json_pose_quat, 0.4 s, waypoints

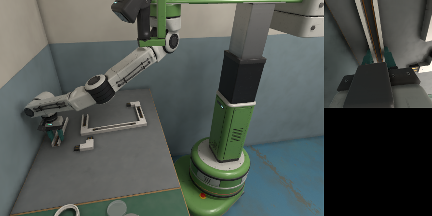R 902 33 15, 0 0 -100, -100 -1 0, 35. Base. Camera 517 957 718, -16 -84 -52, -98 18 0
{"arm": {"position": [0.902, 0.033, 0.015], "rotation": [0.002, 0.711, -0.704, 0.001], "gripper": 0.035}, "base": [0.000, 0.000, 0.000]}

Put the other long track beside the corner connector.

{"arm": {"position": [0.865, 0.011, 0.048], "rotation": [0.000, 0.749, -0.663, 0.001], "gripper": 0.025}}
